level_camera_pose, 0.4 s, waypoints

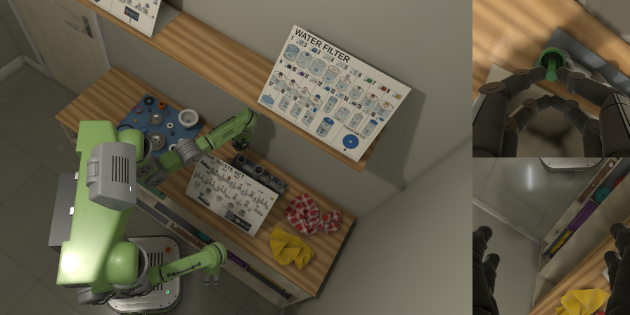R 73 1564 289, 0 100 0, -8 0 100, 126, tips 18 -74 147, 18 74 147, -18 74 147, -18 -74 147. L 204 1574 899, -1 100 0, 100 1 -3, 9, tips 18 12 146, 18 -13 147, -18 -6 145, -18 6 145. Base. Camera 1775, 10 88 46, 99 -12 0
R518891322500600500492500600126t500500500i500500500m500500500r500500500 L551894475499600500600501497009t500500500i500500500m500500500r500500500 B500500500

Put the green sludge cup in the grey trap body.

L580897451500600500597500475000t500491496i500514494m500511495r500489495
